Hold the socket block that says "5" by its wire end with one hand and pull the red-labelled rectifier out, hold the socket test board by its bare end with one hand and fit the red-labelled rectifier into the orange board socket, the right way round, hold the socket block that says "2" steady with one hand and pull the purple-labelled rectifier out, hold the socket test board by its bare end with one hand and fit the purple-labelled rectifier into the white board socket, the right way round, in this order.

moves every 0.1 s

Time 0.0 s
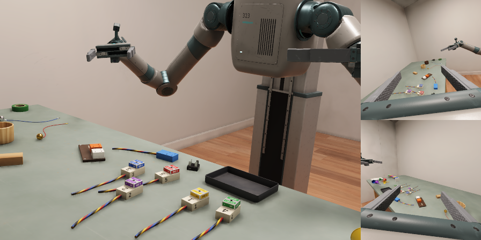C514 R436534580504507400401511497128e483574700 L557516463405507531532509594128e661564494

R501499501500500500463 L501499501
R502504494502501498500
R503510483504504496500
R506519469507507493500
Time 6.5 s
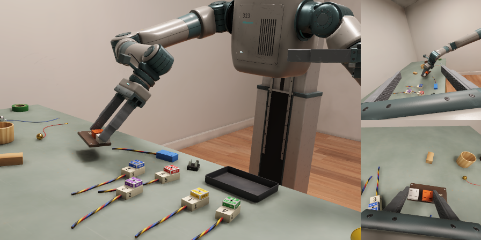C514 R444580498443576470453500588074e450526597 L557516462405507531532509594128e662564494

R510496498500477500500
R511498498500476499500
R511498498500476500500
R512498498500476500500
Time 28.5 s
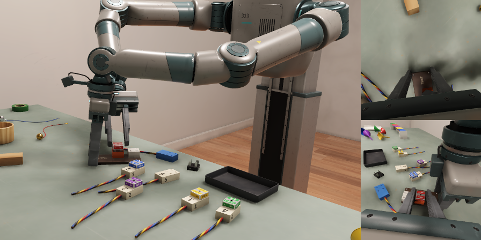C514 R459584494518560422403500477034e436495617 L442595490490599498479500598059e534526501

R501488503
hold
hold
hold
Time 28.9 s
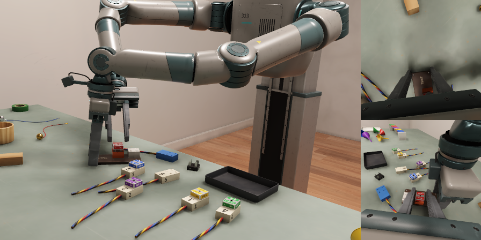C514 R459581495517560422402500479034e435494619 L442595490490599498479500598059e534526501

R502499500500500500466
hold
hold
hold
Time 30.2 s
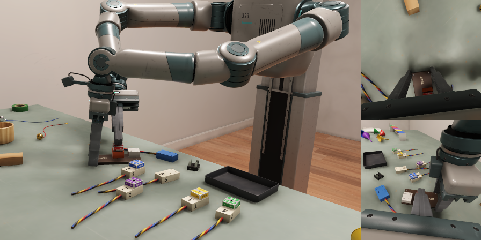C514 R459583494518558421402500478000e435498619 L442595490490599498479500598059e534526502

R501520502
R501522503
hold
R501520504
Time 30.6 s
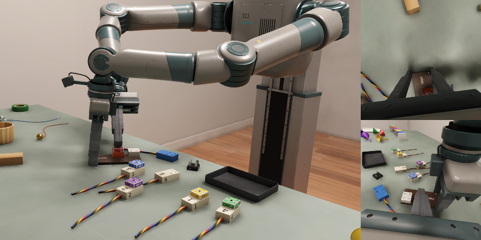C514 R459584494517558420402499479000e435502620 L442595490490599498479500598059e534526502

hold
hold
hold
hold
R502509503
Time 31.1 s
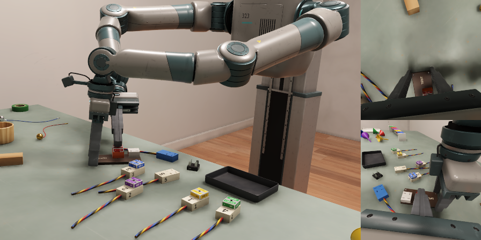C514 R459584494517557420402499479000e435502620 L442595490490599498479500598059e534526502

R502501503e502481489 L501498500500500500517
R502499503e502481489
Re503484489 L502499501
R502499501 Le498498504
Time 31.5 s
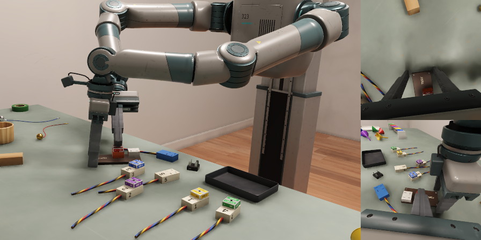C514 R459584495517560422402500479000e435499619 L442595490490599498479500598076e534526502

hold
hold
R501497501 L502496500
R501487504 L501486500
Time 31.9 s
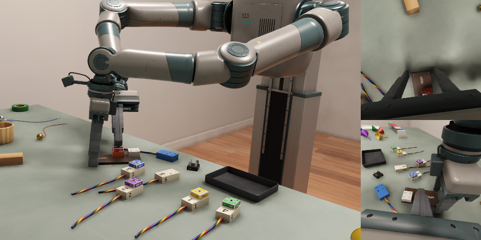C514 R459584495516560422402500479000e435497619 L442595490490599498479500598076e534526502

R502477504500501500500 L502474499500499501500
R507474495500506500500 L505464492500497501500
R513479482499512500500e501526500 L510461483500493500500
R518487468499518500500 L517467468501487500500
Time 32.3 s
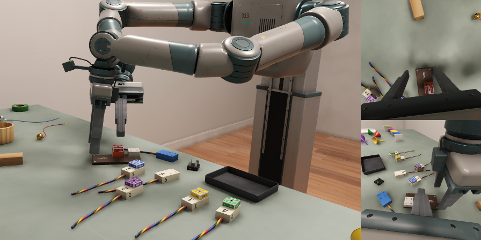C514 R461576492510560421401500487000e435497621 L444584487489599497474500597076e536523498

R518491460498522501540 L523476456501482500472
R519494456498523501540e520552461 L528484446500479500500
R519495455498524501540e526545452 L530488443500478500500
R520497456497524501500e532537444 L530493442500477500500
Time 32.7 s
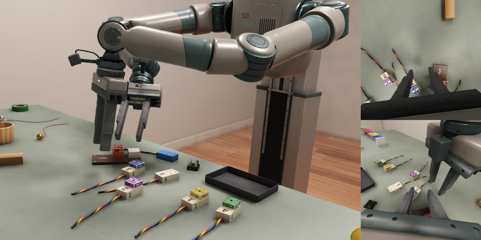C514 R468575478490560420401499513042e440513610 L453578470490599495452500588048e542520489

R521499457497525501500 L530497442500477500500
R521503457497525501500 L530501442500477500500
R521506458498524501500 L530504442500477500500
R520509460498523501500e552522439 L529506444500478500500
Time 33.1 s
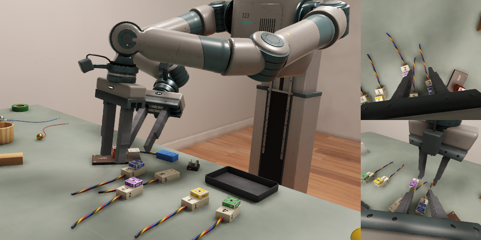C514 R474576466470558424407500536042e454524591 L462579453492599493433499574048e549518483

R520511464498522501500e553511441 L526509450500480500500
R517510470498519501500e549500446 L520516464499485500500
R513508477499515501500e540493458 L512521480
R508504487499509501500e526493473 L506517493
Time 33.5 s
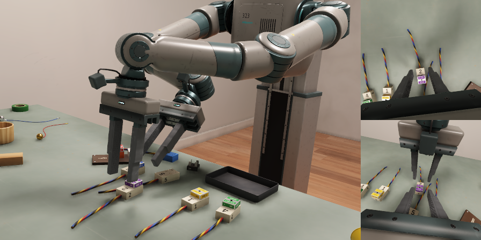C514 R480580455454557432417500556042e470525574 L469584439493599492420499560048e551519481

R504501495499505500500 L502509499
hold
hold
L501499502
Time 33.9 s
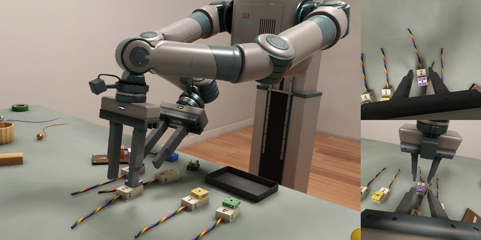C514 R481580453451556433420500559042e473524571 L469586438493599491420500560048e551520481

hold
hold
hold
R498499502 L500498504
hold
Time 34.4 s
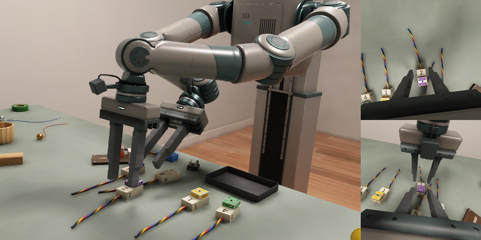C514 R481580453451556433420500559042e473524571 L469586438493599491420500560048e552520481

hold
hold
hold
R495504495499499502500e504497495 L501507501500499500492
R490509489497499503500e508495491 L501516500
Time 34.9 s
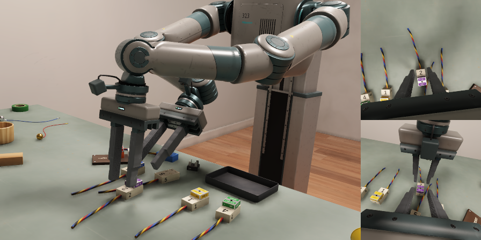C514 R480581453451556433419500559042e473524571 L469587438493599491420500559040e551520481

R487513484497499503500e512493488 L501523500500499499500
R486513482497499502500e514494487 L501522500
R486512483e515499488 L501514501
R487511485498500501500e515503491 L501506502
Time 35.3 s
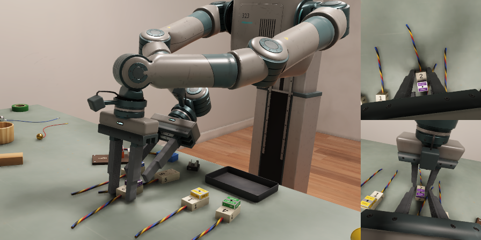C514 R476586446450552431419500558042e477522567 L469594438494599492419500559040e549522484

R491507491e512505493
Re507504497
R499500500500500500500
L501499502500500500460
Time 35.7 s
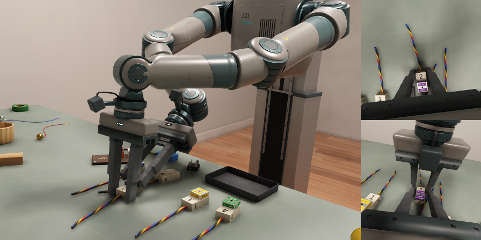C514 R474588444450551430419500559042e480523565 L469595438494599491419500559040e549522484

hold
hold
hold
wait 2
R500498501500500500460
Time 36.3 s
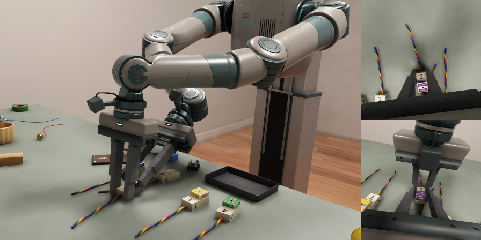C514 R474588444450551431419500559042e480522565 L469595438494600492419500559030e548522485

R500498501500500500460
R500498502500500500469
L502498503
hold
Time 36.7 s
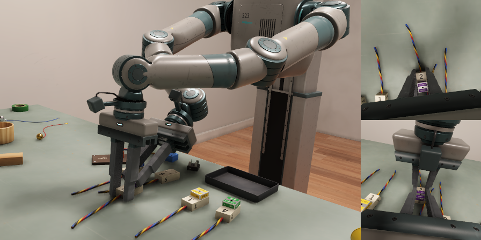C514 R473588444450552431419500559028e480522565 L469595438494600492419500559030e548522484

hold
R500499501
R500499501
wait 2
R500497501497500496500 L501500503
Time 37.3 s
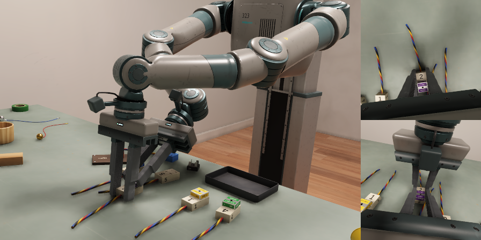C514 R474588444450552431419500559028e480522565 L469595438494599492419500559030e548522484

R499495502495500494500 L501502503
R499495501497500497500
R501495500501500503500
R502495499505500508500
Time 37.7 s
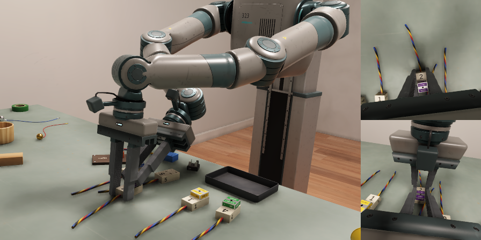C514 R473588444451552430419503559028e479523566 L469595438495600492419500559030e548521485

R503494499507499510500
R502494500503499505500
R500494501497499498500
R499495502493500493500
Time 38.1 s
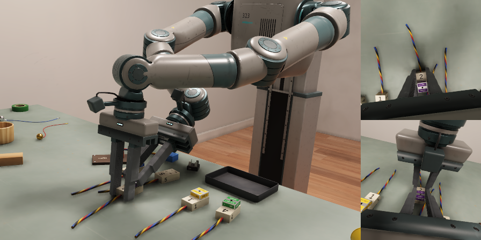C514 R474587444449552432419497558028e481522565 L469595438495600492419500559030e548521485

R499495502491500491500
R500495501495500496500
R502495500501500503500
R503495499505500509500
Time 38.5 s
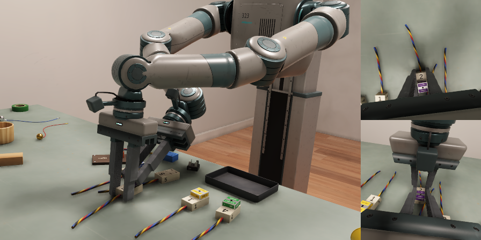C514 R473587444451552430419502559028e478523567 L469595438495600492419500559030e548521485

R503495499506500510500
R501495500502499505500
R500494502497499498500
R499493503493499493500e488500508
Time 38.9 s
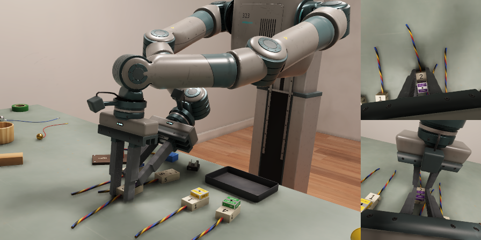C514 R474587443448552432419496558028e481522565 L469595438494600492419500559030e548521485

R499493503492500491500
R500493502496500496500
R502493500501500503500
R503494500505500509500
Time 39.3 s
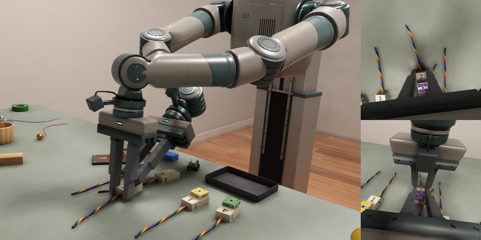C514 R473586444451553431419502559028e478521566 L469594438495600492419500559030e548521485

R504494499506500511500
R502494501502500505500
R500494502496499498500 L501504502
R499494503492499493500
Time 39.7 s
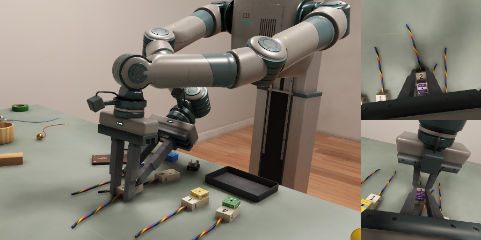C514 R474586443449552432419497559028e481521564 L469594438495600492419500559030e548521485

R498494504491500491500
R500494502496500497500
R502494501501500504500
R504494500505500509500
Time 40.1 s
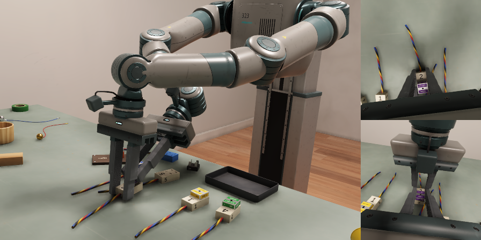C514 R473585444450552431419501559028e478521566 L469594438495600492419500559030e548521485

R504494500506499510500
R502494501502499504500
R500494502497500498500
R499494503493500493500e490503508
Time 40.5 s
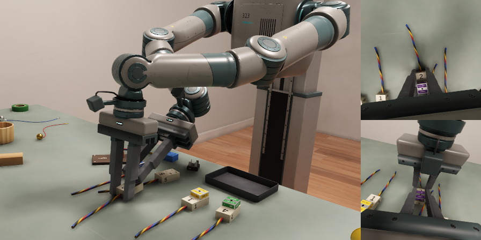C514 R474585443449552432419497559028e480521565 L469594438495600492419500559030e547521485

R499494503492500491500e488504510 L501504502
R500493503496500496500e494501504 L502503502
R502492502500500503500e503497496 L502501502
R503492501502500505500e507496492
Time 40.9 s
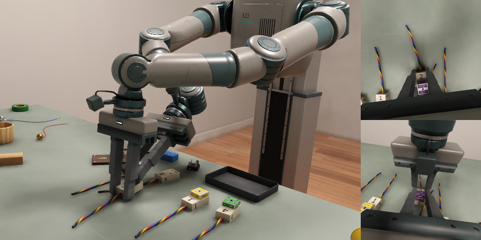C514 R473584444451552430419502559028e478521566 L469594438495600492419500559030e548521485

Re505497495
hold
hold
hold
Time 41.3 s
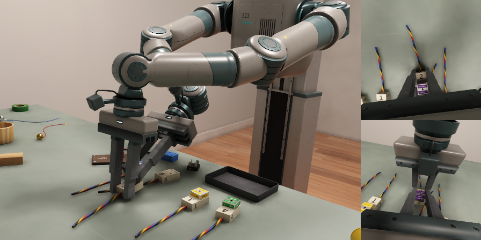C514 R473584444450552431419500559028e479520565 L469594438495600492419500559030e548521484

hold
R500496502497499497500
R500496503495499495500
R500496502497499498500
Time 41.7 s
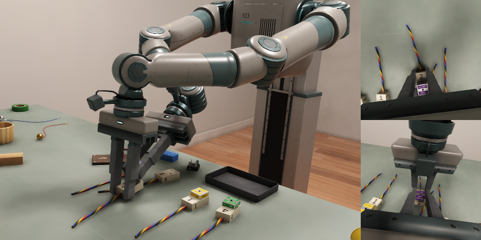C514 R473583444451552430419503558028e477520566 L469594438495600492419500559030e548521484

R501497502501500503500
R502500501506500508500
R503499501507501509500
R502498501503500504500
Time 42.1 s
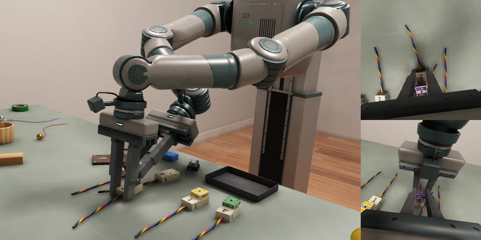C514 R474583443448551432419495558028e479519565 L469595438494599492419500559030e548522484

R499498503498501497500
R497498504494500492500
R497498504493500491500
R499498502497500496500e497502502
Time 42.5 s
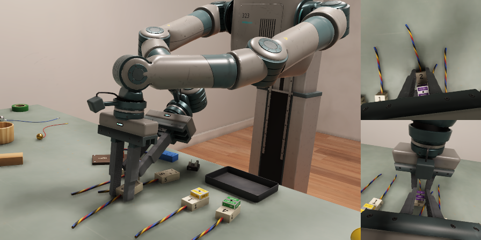C514 R473582444452551429419504559028e477520567 L469595438494599492419500559030e548522484

R502498500501500502500
R502497500503500505500
hold
hold
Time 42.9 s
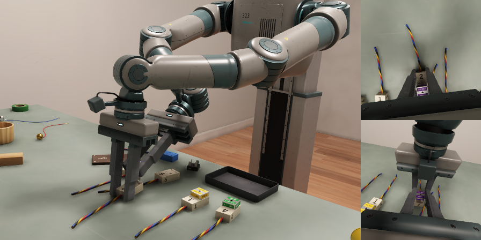C514 R474582444450551430419500558028e478519566 L469595438494599492419500559030e548522484

hold
R506491510503500498500 L501498503500500500511
R511484519505499496500
R511481531508495494500e472477516
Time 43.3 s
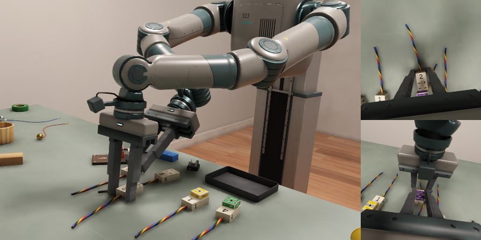C514 R476579447451555432418500558028e476517566 L469595438494599492419500559041e548522484

R505486540510491494500e462471526 L502496502
R499490547511486493500 L501486502
R495493552511483493500 L500474503
R493494556510481494500 L497464510500503500500
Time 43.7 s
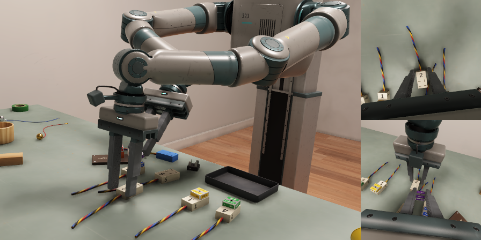C514 R475576462466565433411499545028e461507577 L469590438494599492419500559041e549521483

R493495559507480496500e453478558 L494461520500507500500
R492496562503479498500e455482564 L488466534500513500500e496495503
R490497563500478499500e457487570 L482475546500518500537e491500509
R490500564497477500500e461493575 L477484555500521500500e486503514
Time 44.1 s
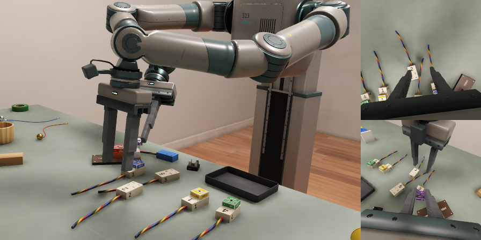C514 R471575481483568429403499522028e445501597 L464580449493599493429500570073e550519482

R490501563495477500500 L475490559500522500500
R492503560493478500500 L475494560500523500500
R493505557490479500500e479522582 L476497560500523500500
R494506553489481500500e486531580 L476499560501523500500
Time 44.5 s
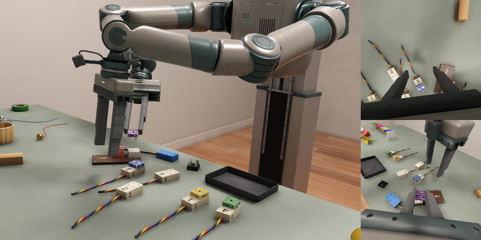C514 R467576500502562421400500498028e434503622 L454578468491599494450501587078e545520487

R494505550488482500500e492532577 L476502559501523500500
R494504542490485500500e497523561 L476504558501522500500
R496503533492488500500e499513545 L478507554500521500500
R498501520495493500500 L483512541500515500500
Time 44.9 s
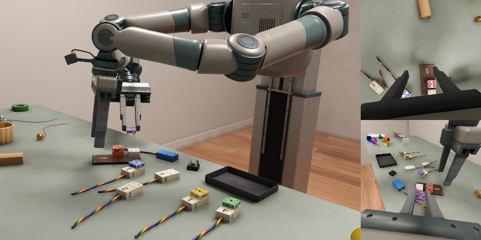C514 R465578513514554417402499482028e431511645 L446580485491599497470500596078e538521495

R500500509497496500500 L489516525500510501500
L495514511
hold
L501502502
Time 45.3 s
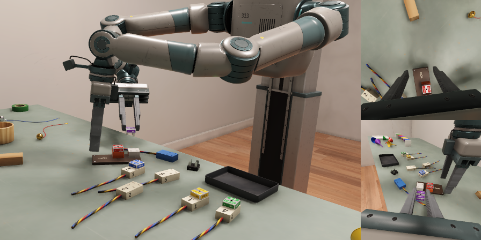C514 R465578515518551416402499479028e431512648 L443585491490599497479500598078e535523499

hold
hold
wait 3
R503500499 L503499498
R503500498
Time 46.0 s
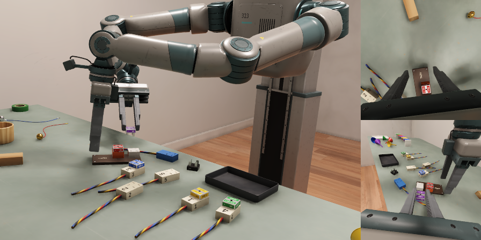C514 R465578515517551416402499479028e431512648 L443585491490599497479500598078e535523499

hold
R502499499
hold
hold
L501509499
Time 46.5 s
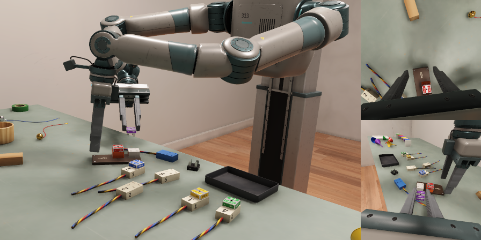C514 R465578515517551416402499479028e431512648 L443585490490599497479500598078e536523498

L500520498
L499528498501501500500
L499527499
L500518500500500500500
